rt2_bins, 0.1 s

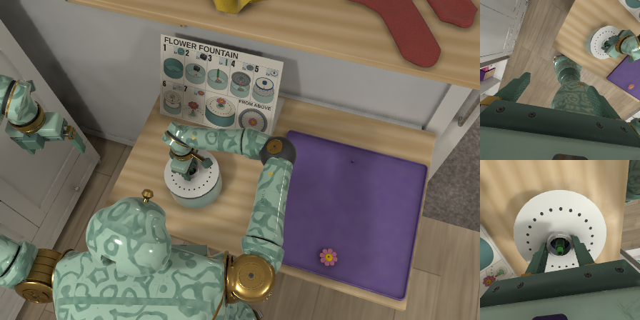R 447 -33 997, 0 0 -100, -95 31 0, 47. L 326 218 1367, 0 -1 -100, 2 -100 1, 110. Base. Camera -164 -280 2279, 45 6 -89, 3 -100 -6

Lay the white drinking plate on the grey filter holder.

0 128 128 125 128 128 128 169 128 128 128 128 128 128 0 128 128 128
